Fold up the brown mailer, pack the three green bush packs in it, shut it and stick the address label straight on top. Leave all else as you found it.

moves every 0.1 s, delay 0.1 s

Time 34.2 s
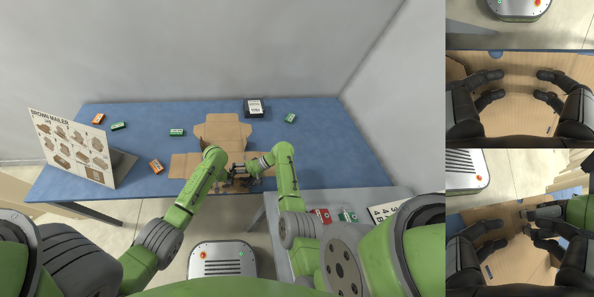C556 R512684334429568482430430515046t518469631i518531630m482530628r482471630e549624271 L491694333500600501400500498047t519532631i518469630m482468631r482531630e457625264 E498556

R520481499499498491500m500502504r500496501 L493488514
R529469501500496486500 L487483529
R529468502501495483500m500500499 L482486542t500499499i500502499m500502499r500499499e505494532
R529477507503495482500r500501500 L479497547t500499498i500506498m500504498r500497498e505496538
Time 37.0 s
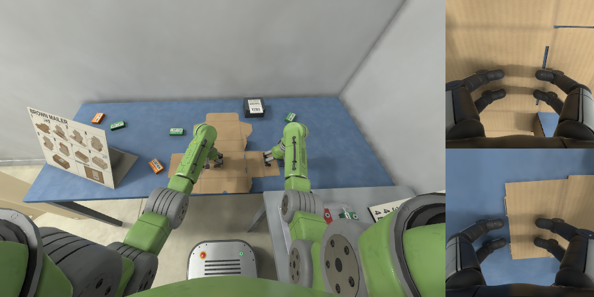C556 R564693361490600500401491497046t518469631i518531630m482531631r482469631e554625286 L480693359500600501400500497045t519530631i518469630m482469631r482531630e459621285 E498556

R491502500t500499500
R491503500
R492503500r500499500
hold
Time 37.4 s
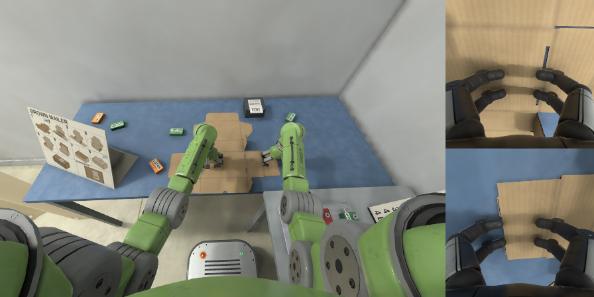C556 R562693361491600500400491497047t518468631i518531630m482531631r482468630e553625286 L480693359500600501400500497045t519531631i518470630m482470631r482531630e459621286 E498556

R496502500500500504500r500501500 Li500496503m500496502
R497500500499500508500t500503500r500502500
R498497500499500511500r500503500 Li500495503
R498494500500500510500t501504500
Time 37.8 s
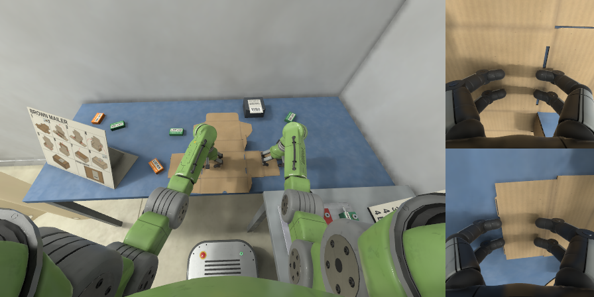C556 R561692361485599500401485497049t518466631i518531630m482531631r482466631e554625286 L480693359500600501400500497045t519531631i518470630m482470631r482531630e459621286 E498556

R497490500500500509500t501505499r500504500
R496487500499500508500 L499511497m500495502
R493484500499500506500t500506499 Li500494503
R490481500500500502500t500507498r500505499
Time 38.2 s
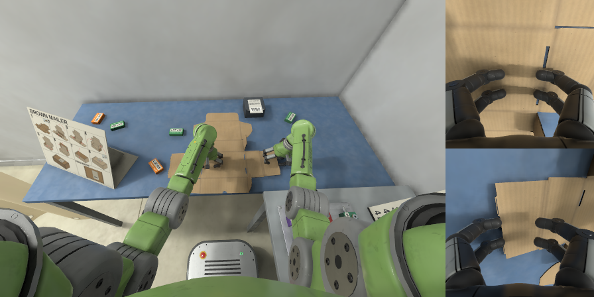C556 R561687361473596500404473497049t519466632i518531630m482531631r482467631e556623287 L480693359500600501400500497045t519531631i518470630m482470630r482531630e458621285 E498556

R485479499500500499500r500506499
R480479499t500508498 Lm500495502
R477482499499500501500 Li500493503
R475484499499500504500r500505500 Lm500495502
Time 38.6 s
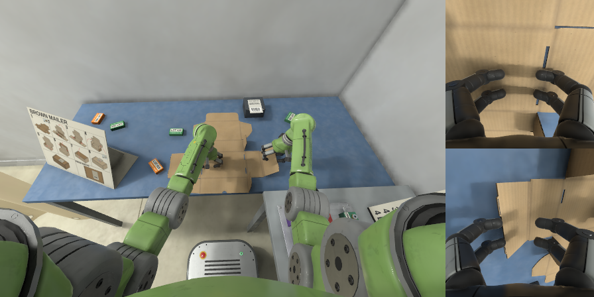C556 R556678361475597500403475497047t519468630i518531630m482531631r482469630e555620286 L480693359500600501400500497045t519531631i518470630m482469630r482531630e458621285 E498556

R477488499499500506500t499506499 Lm500495502
R482491500499500506500 Lt499502501
R492492500499500502500t499499501r500501501
R504491500500500496500t500496501r500498500
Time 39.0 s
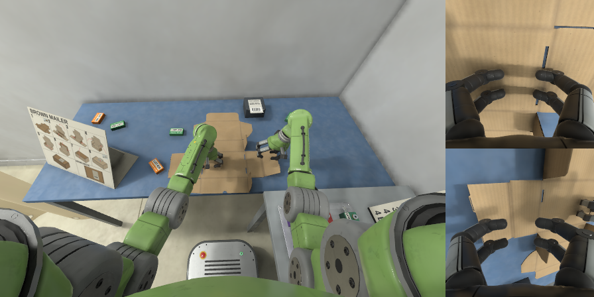C556 R549673361469595500405469497041t518475629i518531630m482531631r482472630e554618286 L480693359500600501400500497046t518531631i518469630m482468630r482530630e459621285 E498556

R517500501500500492500t500495501r500497500 Li500494503r500501502
R529516502500500491500 Lr500502502
R533530502500500491500
R529539501500500492500
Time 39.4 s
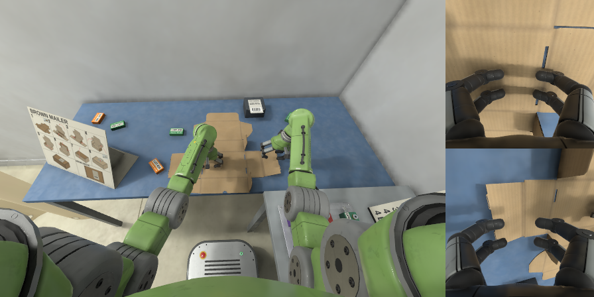C556 R558675361479598500402479497045t518470630i518531630m482531631r482470630e554618286 L480693359501600501400501497046t518531630i518469630m482468630r482530630e459621285 E498556

R520538500500500493500
R509529500 Lt501502502
R502517500 Lm500496503r500503503
R500507501 Li500494504m500497503
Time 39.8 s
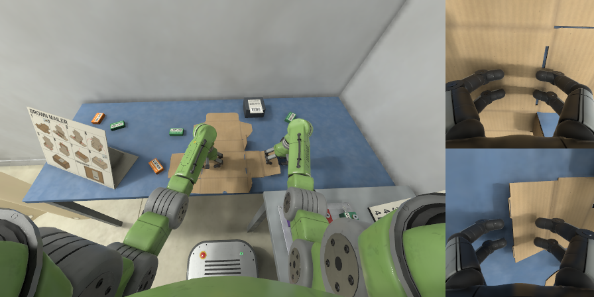C556 R565689361486599499401486497046t518469630i518531630m482531631r482470630e555623287 L480693359500600501400500497047t518531631i518469630m482468630r482530630e459621285 E498556

R500502500
hold
R499501500
R495501501 Lr500503502
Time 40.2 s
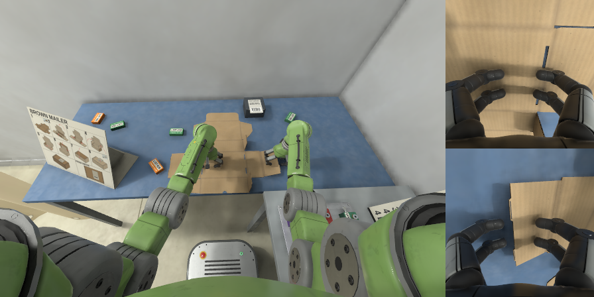C556 R565690361487599500401487497046t518469630i518531630m482531631r482470630e555624287 L480693359500600501400500497047t519532631i518469631m482469631r482531631e459621285 E498556

R488503500
R485503500500500501500 Li500493503
R487502500 Lt500501501m500496502
R490494500500500504500
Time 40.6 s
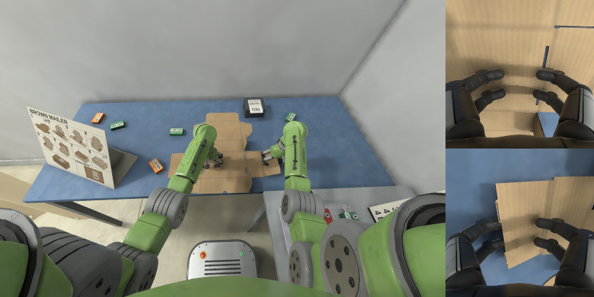C556 R560691361486599500401486497046t518469630i518531630m482531631r482470630e554624286 L480693359501600501400501497047t519532631i518469631m482469631r482531631e459621285 E498556

R491482500500500507500 Lt500500501
R488468500500500511500r500499500
R482457500499500514500
R478456500499500515500 Lr500504502
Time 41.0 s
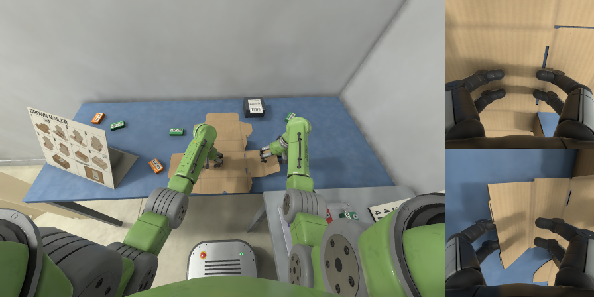C556 R555681361475597500403475497046t518469630i518531630m482531631r482469630e554622285 L480693359501600501400501497047t519531631i518469631m482469631r482531631e459621285 E498556

R478465500499500513500
R478473500499500511500
R478476500499499511500
R477478500499499510500 Lt500499502
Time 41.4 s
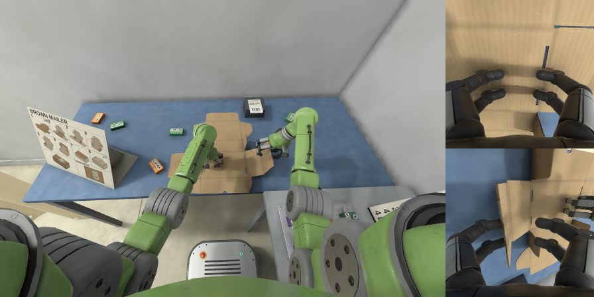C556 R546667360459591500409459498046t518469631i518531630m482531631r482468630e555615286 L480693359501600501400501497047t519531631i518469631m482469631r482531631e459621285 E498556

R475482500499500510500
R473485500499500509500
R473487500499500509500 Lt499499501i500493503m500497501
R466489500500500510500
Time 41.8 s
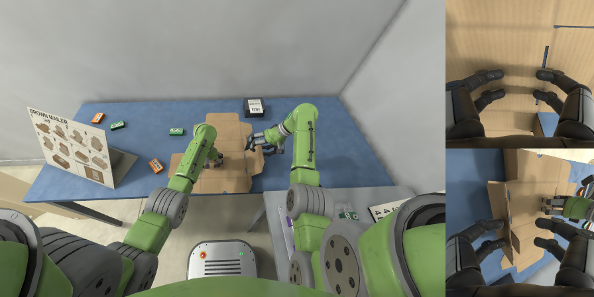C556 R535659360447585499415447498046t518469630i518531630m482531631r482468630e554612286 L480693359500600501400500497047t519531631i518469631m482468631r482531631e459621285 E498556

R455491500500500513500
R449497499499500513500t501500501
R449504499499500511500
R461506499500500507500 Lr500505502
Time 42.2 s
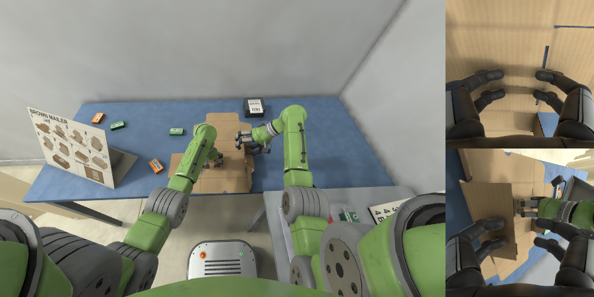C556 R517656360434575498425434498046t519469631i518531630m482531631r482468630e551612285 L480693359500600501400500497046t518530631i518469630m482468630r482531630e459621285 E498556

R480504500
R499493500501500497500e498501499 Lt500500502m500498502e500502499
R509476499500500490500t499500500 Lt501500502
R511470495500500484500
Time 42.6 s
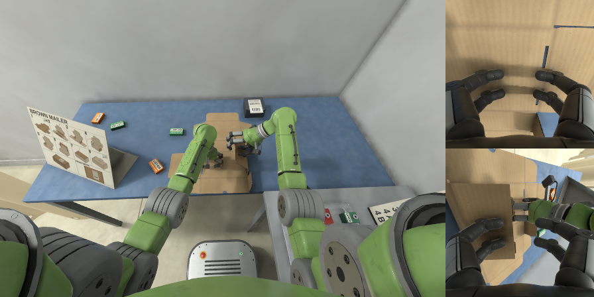C556 R510655359434575499425434498046t519469631i518531630m482531631r482468630e548614284 L480693359500600500400500497046t518530631i518469630m482468630r482531630e459621285 E498556

R508481489500500482500
R504496482500500482500 Lt501501501
R501507477500500482500t500500499
R500514474500500481500
